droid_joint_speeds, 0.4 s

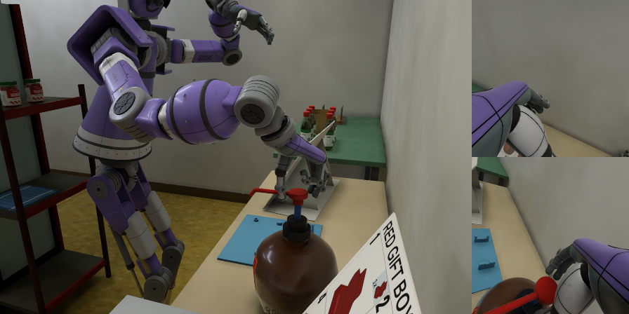R joints 54 52 -7 59 73 -80 -46, 516 -491 286, -2 4 -100, 89 46 0, 56, tips 15 11 124, 24 82 125, 6 82 125, -10 40 66. L joints 96 42 -39 134 71 -93 118, 397 30 607, 15 -77 -63, -96 -27 11, 96, tips 15 12 123, 21 -106 124, 4 -106 125, -13 -107 122. Torso joints 509. Base. Camera 457 -1159 572, -10 95 -30, 100 10 -1

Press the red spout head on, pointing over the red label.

[0.09, 0.07, 0.00, 0.09, 0.01, -0.13, 0.10, 0.42, 0.000, 0.000, 0.000, 0.000, 0.000, 0.000, 0.000, 0.000, 0.000, 0.000, 0.000, 0.000, 0.00, 0.00, 0.00, 0.00, 0.00, 0.00, 0.00, 0.00, 0.000, 0.000, 0.000, 0.000, 0.000, 0.000, 0.000, 0.000, 0.000, 0.000, 0.000, 0.000, 0.000, 0.000, 0.000, 0.000]
